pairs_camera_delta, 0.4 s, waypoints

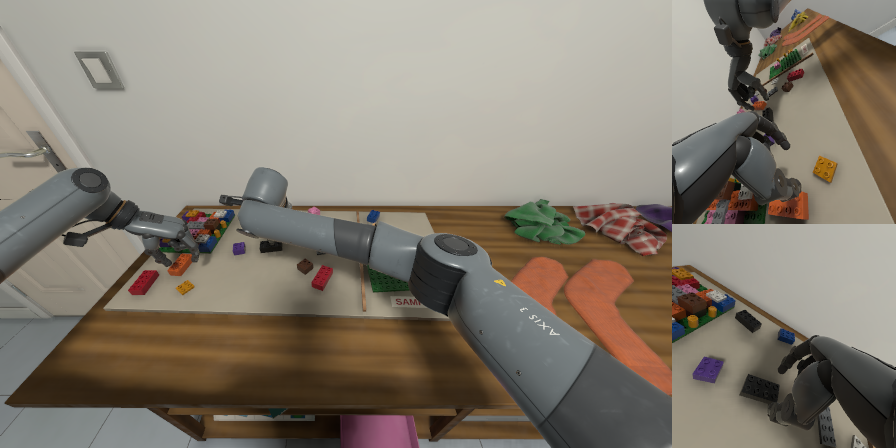R -174 24 666, -12 80 58, 5 -58 81, 27, tips 16 17 123, 26 76 125, 6 44 75, -13 40 67. L -384 84 583, 1 79 61, -94 22 -27, 27, tips 17 -16 124, 26 -76 125, 6 -44 75, -13 -40 67. Base. Head 3 38. Camera 505, 0 -79 -61

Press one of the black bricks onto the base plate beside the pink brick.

R: position x=-16 y=+8 z=+14 rotation rx=+0.3 ry=-0.3 rz=+0.4 grip=+1 thumb thumb_x=+0 thumb_y=+0 thumb_z=+0 index index_x=+0 index_y=+0 index_z=+0 middle middle_x=+0 middle_y=+0 middle_z=+0 ring ring_x=+0 ring_y=+0 ring_z=+0 | L: position x=-89 y=+10 z=-6 rotation rx=-0.1 ry=+4.9 rz=+4.4 grip=-1 thumb thumb_x=+0 thumb_y=+0 thumb_z=+0 index index_x=+0 index_y=+0 index_z=+0 middle middle_x=+0 middle_y=+0 middle_z=+0 ring ring_x=+0 ring_y=+0 ring_z=+1 | base forward=+0 left=+0 turn_left=+0.0
